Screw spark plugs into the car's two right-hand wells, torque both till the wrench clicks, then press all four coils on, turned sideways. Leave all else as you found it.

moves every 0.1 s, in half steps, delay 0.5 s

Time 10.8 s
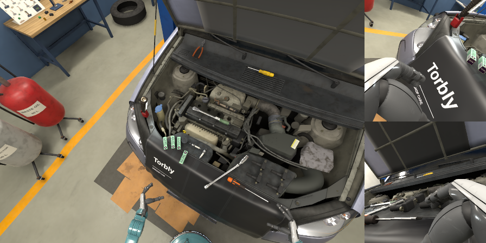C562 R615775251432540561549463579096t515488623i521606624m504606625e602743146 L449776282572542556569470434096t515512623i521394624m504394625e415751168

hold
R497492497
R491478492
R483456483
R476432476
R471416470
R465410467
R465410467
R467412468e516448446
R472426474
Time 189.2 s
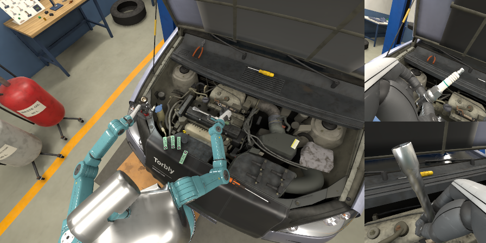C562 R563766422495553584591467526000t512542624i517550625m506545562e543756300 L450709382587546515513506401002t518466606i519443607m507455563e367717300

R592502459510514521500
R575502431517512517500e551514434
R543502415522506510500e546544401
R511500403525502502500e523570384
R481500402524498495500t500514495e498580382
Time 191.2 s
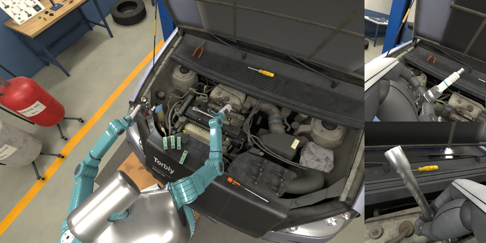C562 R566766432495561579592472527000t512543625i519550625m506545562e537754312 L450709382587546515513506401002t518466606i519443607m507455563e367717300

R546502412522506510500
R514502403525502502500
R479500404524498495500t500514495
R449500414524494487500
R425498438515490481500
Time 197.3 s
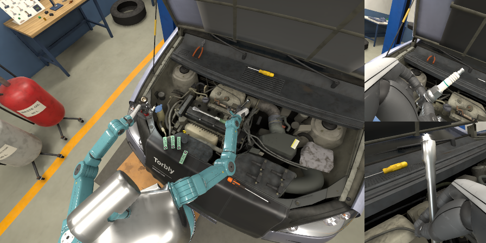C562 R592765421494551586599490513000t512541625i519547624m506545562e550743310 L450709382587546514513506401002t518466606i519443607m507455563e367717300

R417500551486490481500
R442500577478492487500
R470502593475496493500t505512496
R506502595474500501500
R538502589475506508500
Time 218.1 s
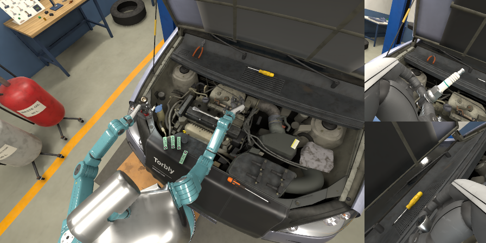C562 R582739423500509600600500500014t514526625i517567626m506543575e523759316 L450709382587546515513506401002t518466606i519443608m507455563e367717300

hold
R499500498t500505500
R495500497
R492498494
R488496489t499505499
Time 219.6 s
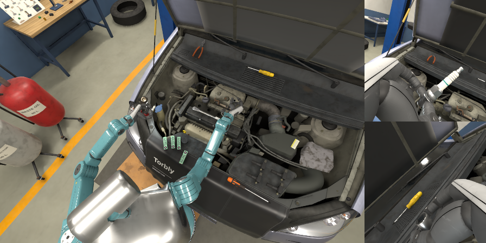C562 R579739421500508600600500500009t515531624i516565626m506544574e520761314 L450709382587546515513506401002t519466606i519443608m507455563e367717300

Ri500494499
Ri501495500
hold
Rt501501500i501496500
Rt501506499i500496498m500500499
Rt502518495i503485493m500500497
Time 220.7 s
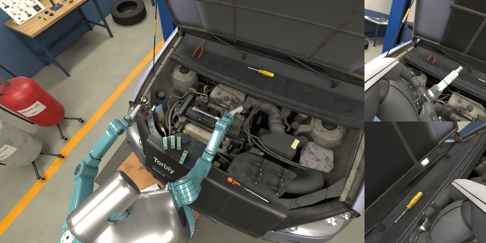C562 R579738421500508600600500500005t515528624i517553625m506544574e520761314 L450709382587546515513506401002t519466606i519443608m507455563e367717300

Rt505534482i505481485m500500497
Rt505533482m500500497 Lt500494497i501506497
Rt505529486i505485489
Rt504525488i504488491
Rt504521491i504492494
Rt503520491i504493494
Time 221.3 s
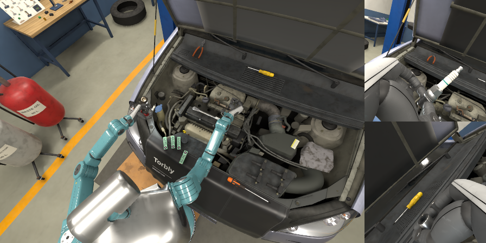C562 R579738421500508600600499500000t514534623i519540619m506549571e521761314 L450709382587546515513506401002t519466606i519443608m507455563e367717300

Rt503517492i503494495
Rt502516493i502494496
Rt502513494i503497498
Rt502510496i503499500
Ri502499499
Rt501511496i499500500
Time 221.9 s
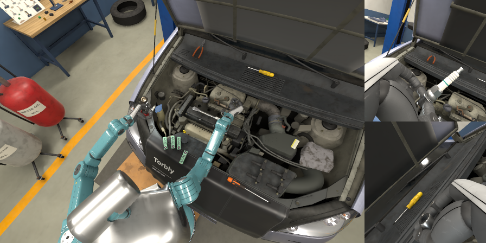C562 R579738421500508600600500500000t514534622i519542619m506551569e521761314 L450709382587546515513506401002t518466606i519443608m507455563e367717300

Rt501509496i499501500
Rt501509496i500499499
hold
Rt501508497
Ri499500500
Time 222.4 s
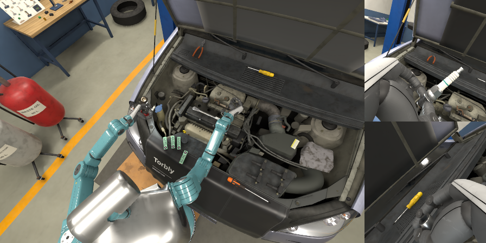C562 R579738421500508600600500500000t514535620i522543619m506550569e520761314 L450709382587546515513506401002t518466606i519443608m507455563e367717300

hold
hold
Ri500499500
hold
hold
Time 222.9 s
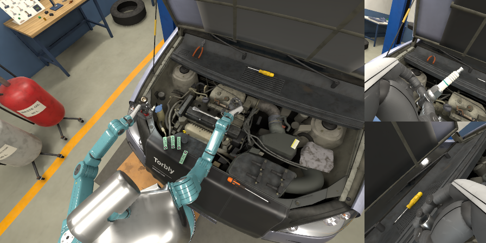C562 R579738421500508600600500500000t514535620i523543618m506550569e520761314 L450709382587546515513506401002t518466606i519443608m507455563e367717300

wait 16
Ri499498499
Rt501509497
hold
hold
hold
hold
hold
hold
hold
hold
hold
hold
Rt501508497
hold
Ri500499499
Rt500507498i499500500
hold
Ri499499500
Ri500499500
Rt501506498
hold
Ri499500500
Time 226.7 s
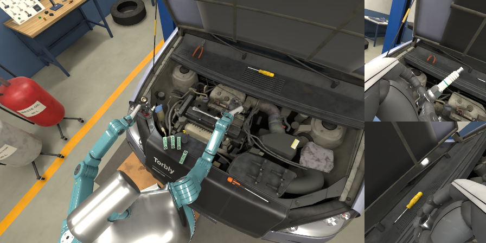C562 R579738421500508600600500500000t514535620i522544619m506550569e520761314 L450709382587546515513506401002t518466606i519443608m507455563e367717300

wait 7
Ri500499500
Lt499494498i501507496
Rt501506499
hold
Rm500499499
hold
hold
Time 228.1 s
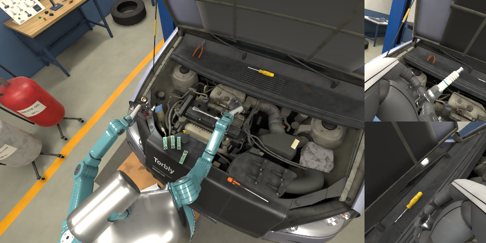C562 R579738421500508600600500500000t514535620i521545620m506550569e520761314 L450709382587546515513506401002t518466606i519443608m507455563e367717300

Lt502493496i501506497
Rm500498499
hold
Rt501508498i500498499
Rt501510497i500496498
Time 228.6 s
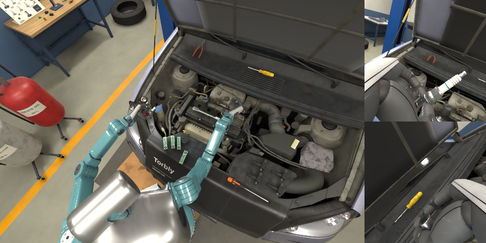C562 R579738421500508600600500500000t514534621i521545620m506550569e520761314 L450709382587546515513506401002t517467607i519444607m507455563e367717300

hold
Rt501512496i500495498
Rt502513495i500496497
Ri499497498
Rt502515494i499496498
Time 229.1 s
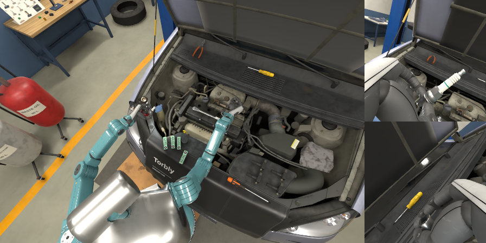C562 R579738421500508600600500500000t514534621i521544620m506550568e520761314 L450709382587546515513506401002t517466607i519444607m507455563e367717300

Rt502518492i499493496
Rt502519491i499492495
Rt503521490i502489492
Ri506487490
R503500503t503513495i504497497m501497501
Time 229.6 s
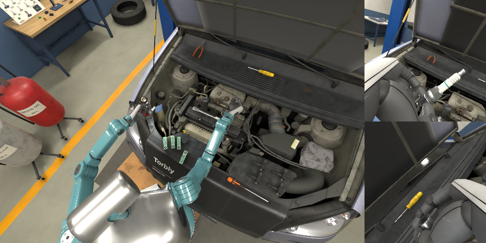C562 R579738421500508600600500500000t514535620i523543619m506550568e521761314 L450709382587546515513506401002t517466607i519444607m507455563e367717300

R508500506t501495501i500519506
R511500509t500481504i498535508m500495503
R512500511t500481504i496533507m500496503
R511500509t501485503i496518502m500497503
R511500509t501496501i497504500m500498503
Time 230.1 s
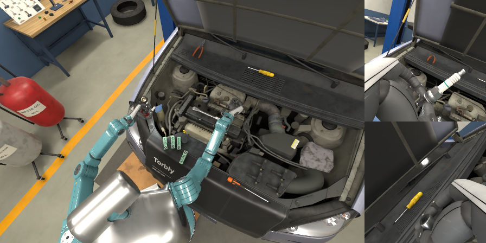C562 R579738421500508600600500500000t512535620i519542618m506550568e521761314 L450709382587546515513506401002t517466607i519444607m507455563e367717300

Rt500501500i497499500
Rt501503500i498498500
R500500500t501503500i499498500
Ri499498500
Rt500502500
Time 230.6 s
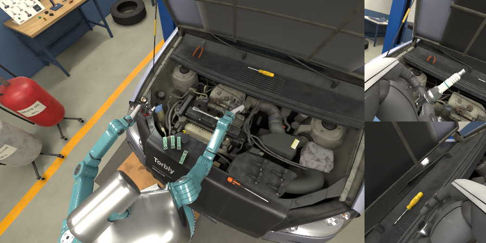C562 R582738423500508600600500500030t514516624i519577626m506545572e522759316 L450709382587546515513506401002t517466607i519444607m507455563e367717300

hold
Ri500499500
Rt500501500 Li501505498
R500498500
Rt501501500i500499499
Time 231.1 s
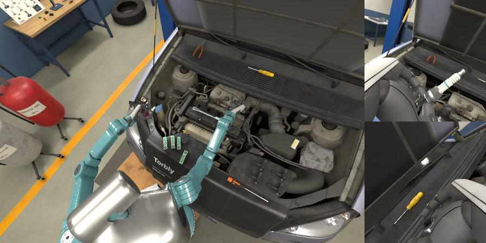C562 R582738424500508600600500500025t515519624i516574626m506544574e523758317 L450709382587546515513506401002t517466607i519444607m507455563e367717300

hold
Rt500501500
Ri499500500
hold
R502500499
R500500494
R499498490
R498498483
R496500480
R490502482
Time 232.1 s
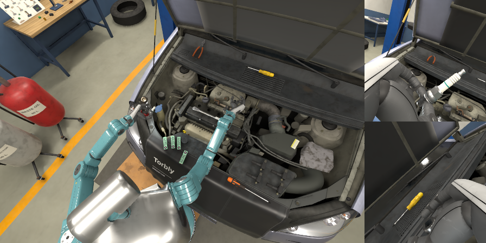C562 R582738424500508600600500500022t515521624i515573625m506544574e523758317 L450709382587546515513506401002t517466607i519443607m507455563e367717300

R484502488
R482502492
R482502495
R486502496
R492502497498500501500
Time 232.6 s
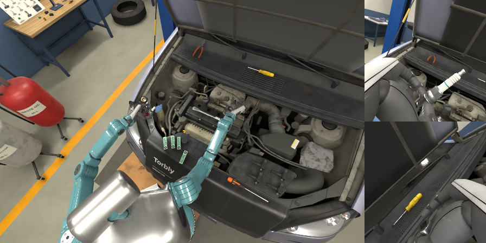C562 R582738420500508600600500500022t515521624i515573625m506544574e523760314 L450709382587546515513506401002t517466607i519443607m507455563e367717300

R496500498
R497500500500500500500
hold
hold
hold
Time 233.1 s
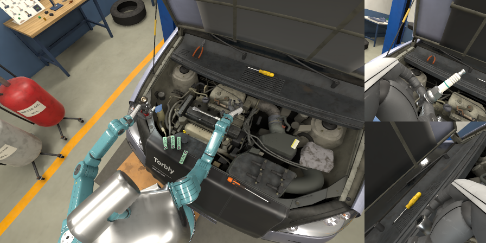C562 R578738418500508600600500500022t515521624i515573625m506544574e519763312 L450709382587546515513506401002t517466607i519443607m507455563e367717300

Rt500504500i500496500
hold
Rt500504500i500496500
Rt500504500i500496500
Ri500496500
Rt500504500i500496500
Rt500504500i500496500
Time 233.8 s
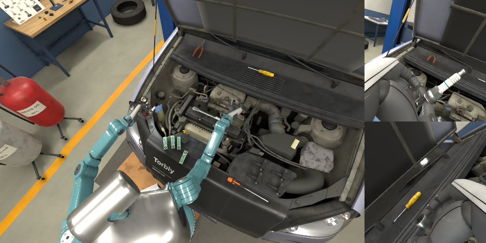C562 R577738418500509600600500500021t515522624i515572625m506544574e519763312 L450709382587546515513506401002t517466607i519443607m507455563e367717300

Rt500504500i500496500
Rt500504500i500496500
Rt500504500i500496500
Rt500504500i500496500
Rt500504500i501495500
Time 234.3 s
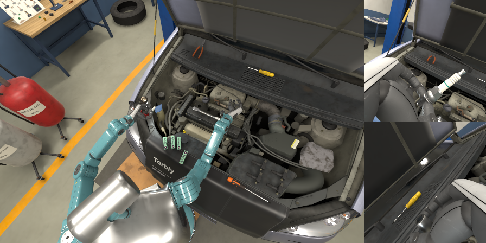C562 R577738418500509600600500500012t515527624i515566625m506544574e519763312 L450709382587546515513506401002t517466607i519443607m507455563e367717300

Rt500504500i501495500 Lt502493496
Rt500504500i501495500
Rt499504500i500495500
Rt499504500i500495500
Rt501505498i501494498
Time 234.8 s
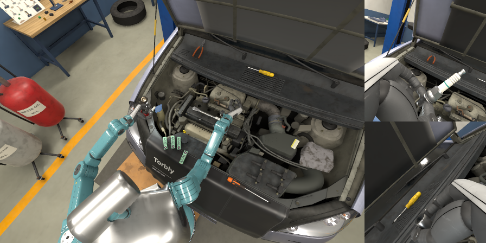C562 R577738418500509600600500500003t515533624i515560625m506544574e519763312 L450709382587546515513506401002t517466607i519443607m507455563e367717300

Rt503521491i504479490m500500498
Rt505535481i507467479m500500497
Rt506538478i508466477m500500497
Rt505536479m500500497
Ri507468479m500500497
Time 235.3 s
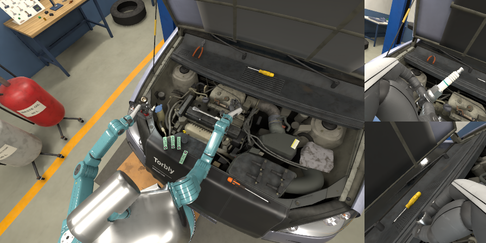C562 R577738418500509600600500500000t515537625i516555626m506544574e519763312 L450709382587546515513506401002t518466606i519443607m507455563e367717300

R502500499m500500497
Rt506535479m500500497
Rm500500497
R503500503m500500497
R509500511m500500497
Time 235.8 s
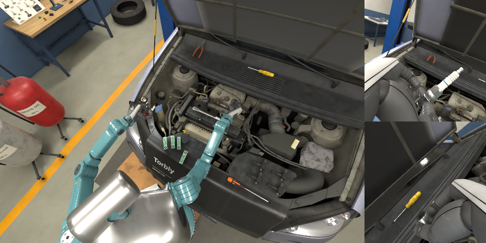C562 R577738418500509600600500500000t515541623i517550624m506544570e519763312 L450709382587546515513506401002t518466606i519443607m507455563e367717300

R510498515
R506494510m500501498e514492504
R501490502
R500486500t507535480
R499480498
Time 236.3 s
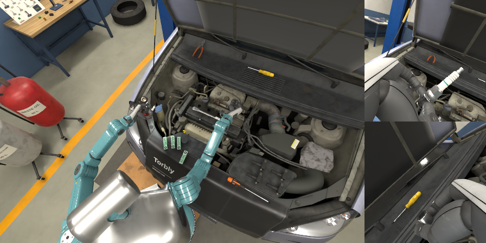C562 R577738418500509600600500500000t515542623i517550624m506544565e519763313 L450709382587546515513506401002t518466606i519443607m507455563e367717300

R499476498
R500474497
R500474500
R500474500t510534480
R498476501t509533481i507467478
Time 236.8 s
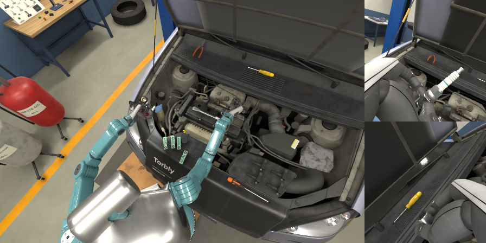C562 R579738420500509600600501500000t514542622i517550624m506545563e521761314 L450709382587546515513506401002t518466606i519443607m507455563e367717300

R500480500
R500490500t510533481
Rt510523486i504482486
Rt510519489i503488491
R500500500t510517490
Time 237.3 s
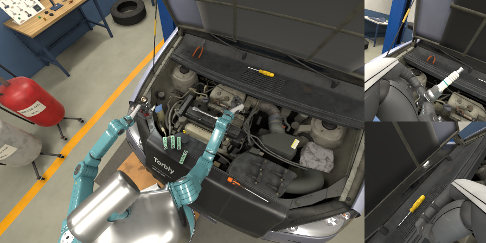C562 R579731420500508600600500500000t511544622i517549624m506545563e522760315 L450709382587546515513506401002t518466606i519443607m507455563e367717300

Rt507503498i500501500m500498503
Rt502480506i497525509m500496506
Rt499467508i496539509m500496508
Rt499466508m500499508
Ri498527505m500500503
Rt505488502m500500502
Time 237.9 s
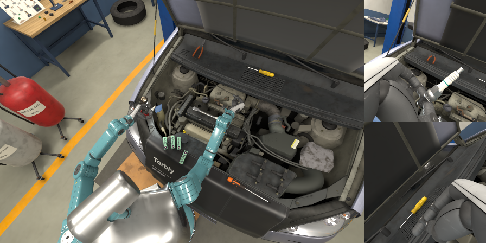C562 R578728420500509600600500500000t510558615i520532615m506546563e523759316 L450709382587546515513506401002t518466606i519443607m507455563e367717300

Rt505496501m500501503
Ri499500500
Rt502500500
hold
hold
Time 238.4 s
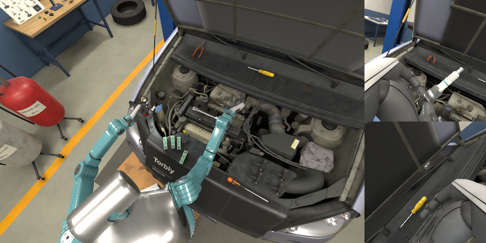C562 R578728420500509600600500500019t509523624i516572625m506543572e523759316 L450709382587546515513506401002t518466606i519443607m507455563e367717300

hold
R503506500
R503514500
R504528499
R504536499
R503546500
R500548503t500501500
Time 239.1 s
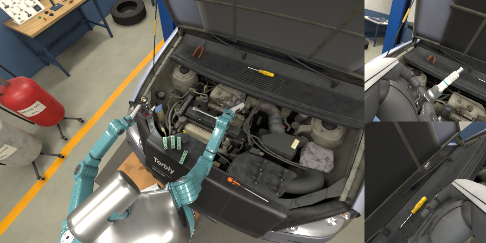C562 R578728420500509600600500500022t515521625i516573625m506543574e523759316 L450709382587546515513506401002t518466606i519443607m507455563e367717300

R500544500
R500542500
R500532500
R500522500
hold
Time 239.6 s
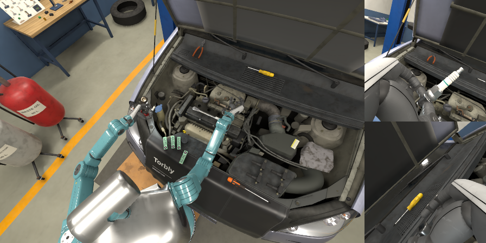C562 R579737420500509600600500500022t515521625i516573625m506543574e521761314 L450709382587546515513506401002t518466606i519443607m507455563e367717300

hold
R500500500
hold
Rt500503500i499498500
Rt500505500i499496500
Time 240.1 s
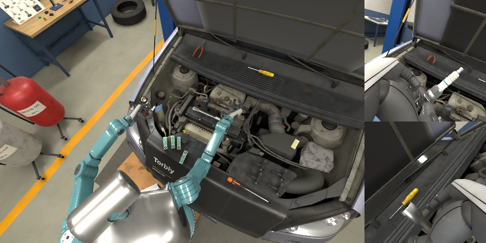C562 R579746420500509600600500500022t515521625i516573625m506543574e519762313 L450709382587546515513506401002t518466606i519443607m507455563e367717300

Rt501505500i500496500
Rt500505500i500495500
Rt500505500i500495500
Rt500505500i500496500
Rt500504500i500495500
Rt500505500i500495500
Rt500505500i500495500
Rt500505500i501495500
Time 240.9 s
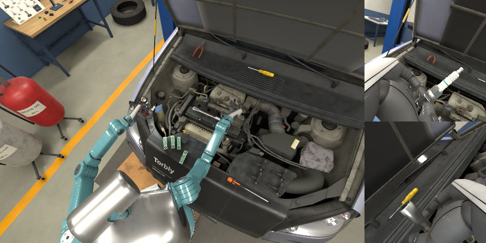C562 R579746420500509600600500500014t515527625i515569625m506543574e518762313 L450709382587546515513506401002t518466606i519443607m507455563e367717300

Rt500505500i501495500
Rt500505500i501495500 Lt500493496
Rt500500499i500495500
Rt500499499i500494500
Rt500502499
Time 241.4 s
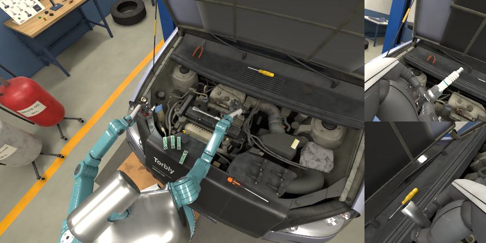C562 R579746420500509600600500500003t515534625i515562626m506544575e518762313 L450709382587546515513506401002t518466606i519443607m507455563e367717300

Rt501513497i502490496m500500498
Rt502526490i504479488m500500497
Rt505537480i507470479m500500497
Rt504531485i505476485m500500497
Rt503521490i503483491m500500497
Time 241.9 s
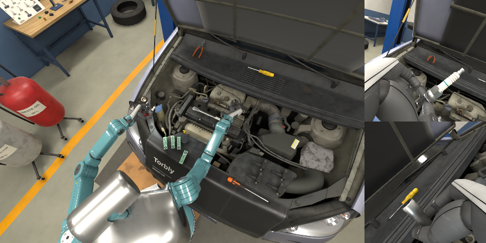C562 R579746420500509600600500500000t515536624i516555626m506544575e519762313 L450709382587546515513506401001t518466606i519443608m507455563e367717300

Rt505524488i504480488m500500497
R500494500t508536478i508469478m500500497
R500488500i508468478m500500497
R500484500t508534479m500500497
R500486500t510533480i507468478m500500497
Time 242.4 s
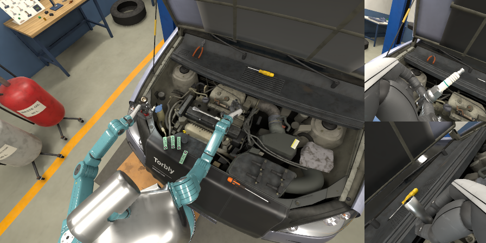C562 R579746420500509600600500500000t513542623i517549624m506544571e519762313 L450709382587546515513506401001t518466606i519443608m507455563e367717300

Rt511532481m500500497
R502492499i506474483m500500497
Rt512528484m500501498
hold
Rt513528483i506474482
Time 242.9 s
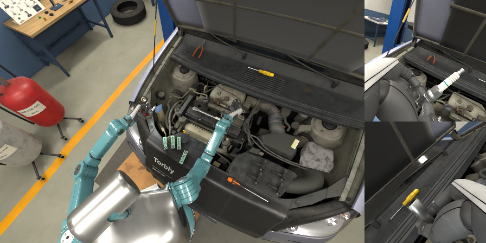C562 R579744420500509600600500500000t510545621i517549623m506544567e519762314 L450709382587546515513506401001t518466606i519443608m507455563e367717300

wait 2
R500490497
R500486497
R500484497
Rt514528484i505479486
Ri505480487
hold
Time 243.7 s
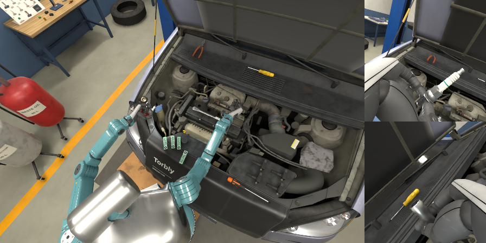C562 R579743421500509600600501500000t508549619i518545621m506545563e519762314 L450709382587546515513506401001t518466606i519443608m507455563e367717300

Ri505480486
hold
hold
R502486493t515528483
R502482493
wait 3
R502478493
R502474493t516528483i504481487e517496495
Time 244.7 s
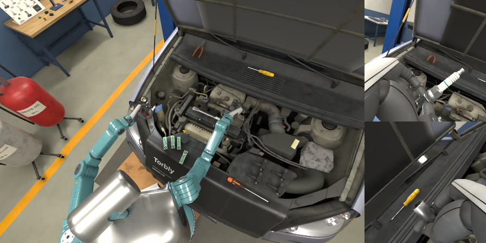C562 R579743421500509600600501500000t509550619i519541620m506546562e518762314 L450709383587546514513506401001t518466606i519443608m507455563e367717300

Rt511526485i505478485
hold
hold
R502470493
R502468493
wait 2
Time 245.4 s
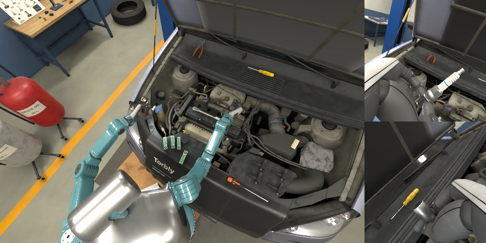C562 R579743421500509600600502500000t509550619i519541620m506546562e519762314 L451709383587546514513506401001t518466606i519443608m507455563e367717300

hold
R500472497
R497472500
R496476501
R495496507
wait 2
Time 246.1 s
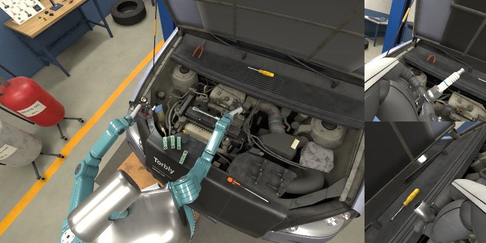C562 R579742421500509600600502500000t508550619i519541620m506546562e520762314 L451710383587546514513506401001t518466606i519443608m507455563e367717300

hold
hold
hold
R499494498
R499488498
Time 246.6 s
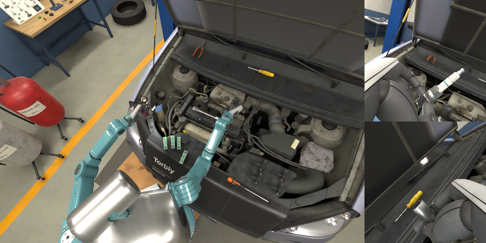C562 R579739422500508600600501500000t508550619i519540619m506546561e520760316 L450709382587546514513506401001t518466606i519443608m507455563e367717300

R499480498
R500472500
R500468500
R500468500
R500462500
R499454498
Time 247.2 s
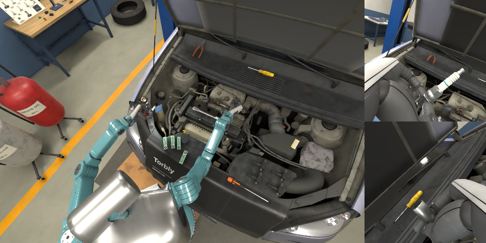C562 R578738422500509600600501500000t509550619i519540619m506546561e520760316 L450709382587546515513506401001t518466606i519443608m507455563e367717300

R499446498
R500444500e519482513
R500436500
R500432500
R499424498
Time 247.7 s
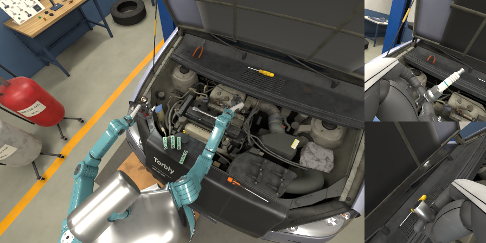C562 R578729422500509600600501500000t509550619i519540619m506546561e521758318 L450709382587546515513506401001t518466606i519443608m507455563e367717300

R499422498t511527484i504481486
R499438498
R499458498e515480511
R500478500i504483487
hold
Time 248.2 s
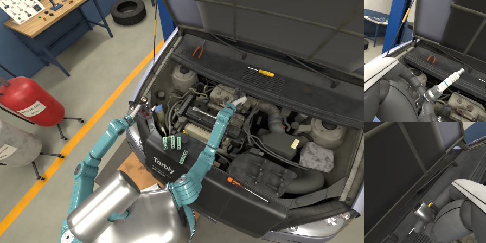C562 R578713422500509600600500500000t509550619i519539619m506546562e525753322 L450709382587546515513506401001t518466606i519443608m507455563e367717300

hold
R499498498
Ri504484489
hold
R499496498
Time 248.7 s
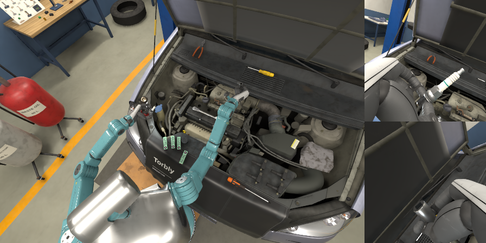C562 R578701422500509600600500500000t509551619i519538618m506546562e528747326 L450709382587546515513506401001t518466606i519443608m507455563e367717300

R488488495500496500500 L497506500
R475474490496492501500 L495512497500498497500e488502495
R454454481493486504500 L489522496501496492500e479508492
R436436476491480505500 L486528496499496490500e478520487
R424430471491476505500 L485536495499496490500e483534486
